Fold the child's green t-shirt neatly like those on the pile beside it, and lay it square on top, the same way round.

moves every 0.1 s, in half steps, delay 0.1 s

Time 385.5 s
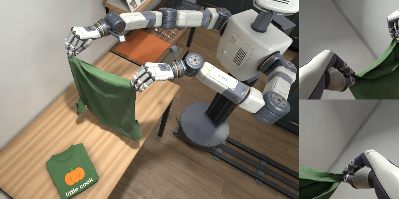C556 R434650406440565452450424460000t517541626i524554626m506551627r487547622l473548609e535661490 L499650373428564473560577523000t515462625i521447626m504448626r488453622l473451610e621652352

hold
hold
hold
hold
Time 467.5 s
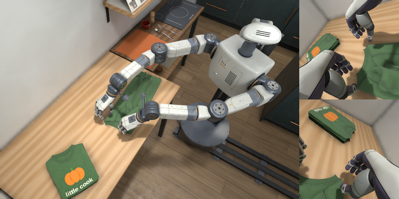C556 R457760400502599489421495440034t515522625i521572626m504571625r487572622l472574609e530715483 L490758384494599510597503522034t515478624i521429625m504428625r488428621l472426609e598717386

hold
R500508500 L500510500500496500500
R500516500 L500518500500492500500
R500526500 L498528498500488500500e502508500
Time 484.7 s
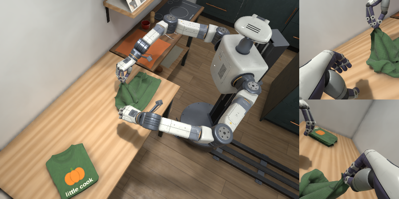C556 R479735444485592464423466446000t514541624i520547625m504550626r487547621l472549609e548709546 L492737385493596527582521447053t515487624i521419625m504420625r488419621l472417609e593714354

L478512475502518500500
L481510481502516500500
L490506488
hold
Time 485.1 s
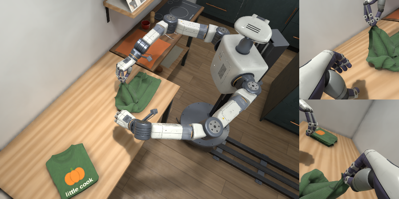C556 R479735445485592464423466446000t514541624i520547625m504550626r487547621l472549609e548709546 L488740382497596529576521438053t515487624i521419625m504420625r488419621l472417609e585714362

hold
hold
L500500500
hold
hold
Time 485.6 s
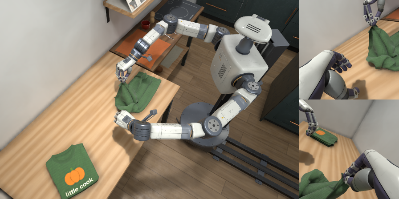C556 R479735444485592464423466446000t514541624i520547625m504550626r487547621l472549609e548709546 L488739381497596529576521438053t515487624i521419625m504420625r488419621l472417609e585714362

R497502492
R491502483498502502500
R486504474499502504500
R481506471497504507500
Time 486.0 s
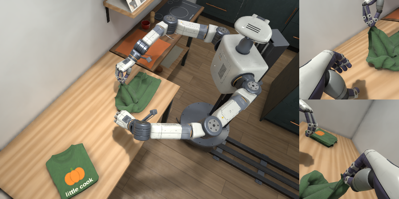C556 R477736442483591463423464447000t514541624i520547625m504550626r487547621l472549609e547709543 L488739381497596529576521438053t515487624i521419625m504420625r488419621l472417609e585714362

R480510467497504507500
R478510465497504507500
R477512461497504507500
R477514459497504509500
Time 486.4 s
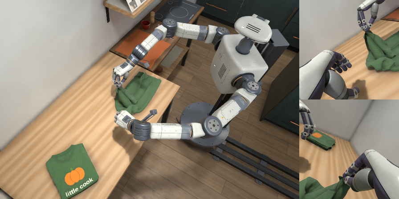C556 R473737436479590462423461450000t514541624i520547625m504550626r487547621l472549609e547711537 L488739381497596529576521438053t515487624i521419625m504420625r488419621l472417609e585714362

R477518459497506509500
R477522461495506509500
R477528461495506509500
R480530463495504509500
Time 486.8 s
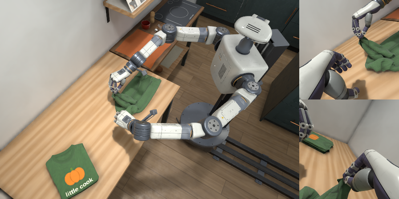C556 R467742426471587461424454454000t514541624i520547625m503550626r487547621l472549609e546715525 L488739381497596529576521438053t515487624i521419625m504420625r488419621l472417609e585714362

R482534464495504509500
R482538466495506509500
R485542470497506509500
R485542472497506509500
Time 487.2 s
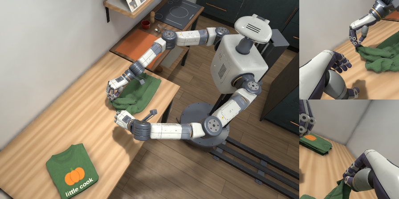C556 R464750419465584459425449458000t514541624i520547625m503550626r487547621l472549609e547720516 L488739381497596529576521438053t515487624i521419625m504420625r488419621l472417609e585714362

R486542476497506507500
R488540476495504507500
R490538479497504507500
R491536481497504507500
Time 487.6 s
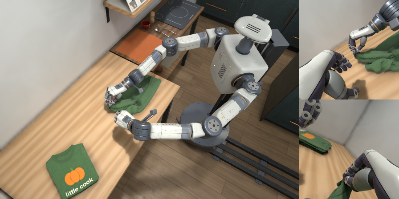C556 R461757415460582459426445461000t514541624i520547625m503550626r487547621l472549609e549726510 L488739381497596529576521438053t515487624i521419625m504420625r488419621l472417609e585714362

R491530483497504507500
R493526485
R494516491498502502500
hold
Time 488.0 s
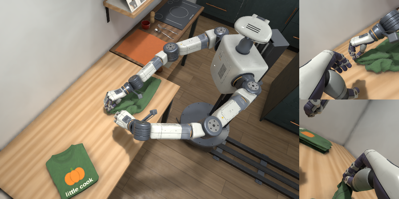C556 R459763411457580458428442463000t514541624i520547625m503550626r487547621l472549609e552731502 L488739381497596529576521438053t515487624i521419625m504420625r488419621l472417609e585714362

hold
hold
R500500500
Re498490500
Re496478501
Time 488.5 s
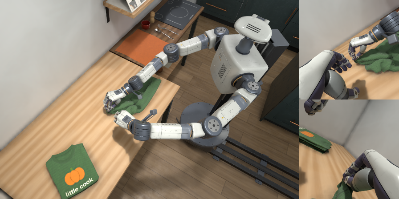C556 R459763411456580458428441464000t514541624i520547625m503550626r487547621l472549609e552731502 L488739381497596529576521438053t515487624i521419625m504420625r488419621l472417609e585714362

Re496472501
Re498470500
Re500470498
Re499470492
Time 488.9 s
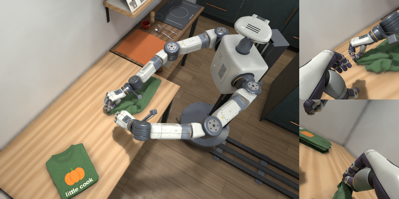C556 R459763411456580458428441464000t514541624i520547625m503550626r487547621l472549609e551727502 L488739381497596529576521438053t515487624i521419625m504420625r488419621l472417609e585714362

Re501472492
Re503472491
Re502474488
Re504476489
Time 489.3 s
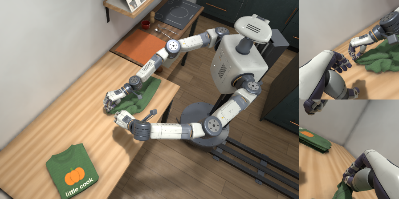C556 R459763411456580458428441464000t514541624i520547625m503550626r487547621l472549609e552720499 L488739381497596529576521438053t515487624i521419625m504420625r488419621l472417609e585714362

Re504478489
Re506478489
Re506478485
R500498502500500498500 L501500504t500497500i500501500m500501500r500504500l500504500
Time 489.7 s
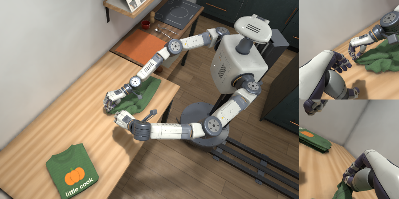C556 R459764411456580458428441464000t514541624i520547625m503550626r487547621l472549609e552715497 L488739381497596529576521438053t515487624i521419625m504420625r488419621l472417609e585714362

R499500504497498494500 L502506510498496498500t500488500i500506500m500503500
R497500507492496489500 L501508518497494496500t500496500i500502500m500501500
R493498509487494486500 L504510522497492496500t501488498i500507499m500504499e516498485
R491498510485494484500 L504512526498490498500t500503500i500501500m500502500
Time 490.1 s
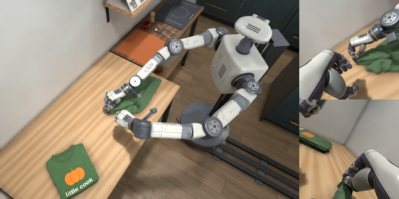C556 R459763412461580455425444464000t514541624i520547625m503550626r487547621l472549609e552715498 L489741384498596528578519440043t515480624i521423625m504422625r488423621l472421609e587714360

R492500512485494482500 L505512528496488499500
R492498512485494480500 L503514530495488497500
R490498512485494480500 L503516532495488495500
R492498512485494482500 L501518532495486495500
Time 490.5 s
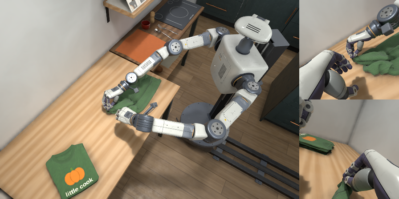C556 R458763414472579446421449467000t514541624i520547625m503550626r487547621l472549609e552717498 L489743389497597525582516446043t515482624i521424625m504424625r488423621l472421609e589714357

R493500509487494484500 L501520532495486497500
R495500509490494488500 L501520532495486497500
R499500504492496491500 L499524531495486495500
R499498504495498495500 L497524529495486495500
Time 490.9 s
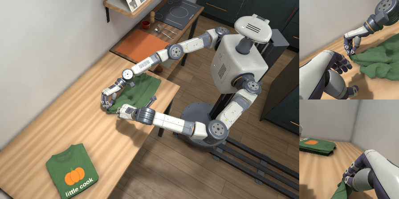C556 R457763416484576437416456468000t514541624i520547625m503550626r487547621l472549609e554725494 L490748396498598521588511455044t515482624i521424625m504424625r488423621l472421609e590714356

L497526529495486497500
L496524527495488497500
L496524525495488497500e493492507
L495524521497488496500e491490508
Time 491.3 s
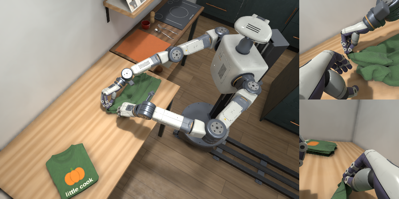C556 R457762416486575435416456468000t514541624i520547625m503550626r487547621l472549609e555726493 L489753402499598517593507463044t515482624i521424625m504424625r488423621l472421609e589713358

L497522519497490496500e493494507
L497518517497490496500
L496516515496492499500
L498512511498494498500
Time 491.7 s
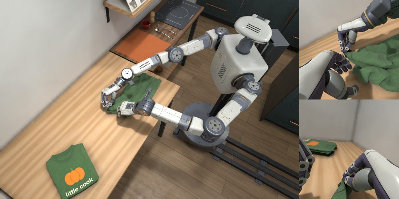C556 R457762416486575435416457468000t514541624i520547625m503550626r487547621l472549609e555727493 L489757405500599516595504469044t515482624i521424625m504424625r488423621l472421609e588713359

L499506506
L500500502500500500500
L500500500
hold
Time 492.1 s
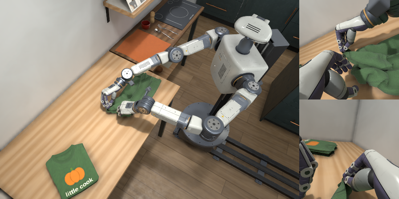C556 R457762416486575435416457468000t514541624i520547625m503550626r487547621l472549609e555727493 L488758406501599515596504472044t515482624i521424625m504424625r488423621l472421609e587713360

hold
L498508502
L498518502498500500500
L497528505496500499500
L495532507
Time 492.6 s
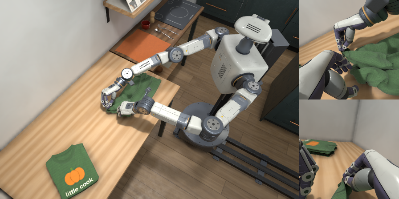C556 R457762416486575435416456468000t514541624i520547625m503550626r487547621l472549609e555727493 L488761407501599514596503471044t515482624i521424625m504424625r488423621l472421609e587713360

L495536509496498501500
L497536509496498501500
L497536509496500501500
L495532507496500501500
